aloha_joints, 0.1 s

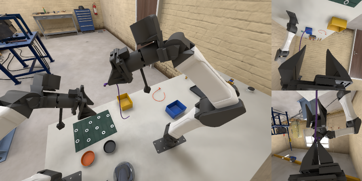R joints 45 -17 72 61 63 -17, 224 -41 408, 24 89 -39, -97 23 -7, 3. L joints 30 -20 107 50 47 -34, 263 70 245, 10 -84 -53, 99 13 -2, 66. Camera -83 -28 650, 68 -25 -69, -34 -94 0
[0.523, -0.356, 1.870, 0.868, 0.821, -0.595, 0.88, 0.789, -0.292, 1.252, 1.067, 1.099, -0.294, 0.04]

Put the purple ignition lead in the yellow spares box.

[0.453, -0.318, 2.010, 0.730, 0.805, -0.642, 0.97, 0.724, -0.264, 1.227, 1.059, 1.194, -0.243, 0.00]
